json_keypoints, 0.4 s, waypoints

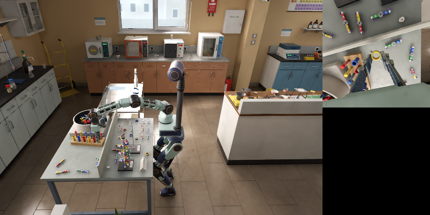R 646 237 182, 0 0 -100, 1 100 0, 33. Base. Camera 134 1660 1351, -3 -86 -51, -100 3 1
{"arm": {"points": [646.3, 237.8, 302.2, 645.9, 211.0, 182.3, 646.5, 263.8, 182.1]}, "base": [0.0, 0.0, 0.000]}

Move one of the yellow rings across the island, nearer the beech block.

{"arm": {"points": [662.5, 240.0, 194.7, 660.3, 217.4, 74.6, 666.6, 263.4, 74.8]}, "base": [-0.1, 0.0, 0.000]}
